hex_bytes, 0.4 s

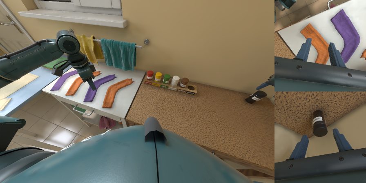R 705 376 319, 30 91 29, -68 -1 74, 62. L -233 338 330, 0 100 0, -60 0 80, 43. Base. Camera 1272, 0 76 65, 100 0 0

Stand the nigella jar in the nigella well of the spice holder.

7FD7FE8D08008008007798008008008008008009C0800800800
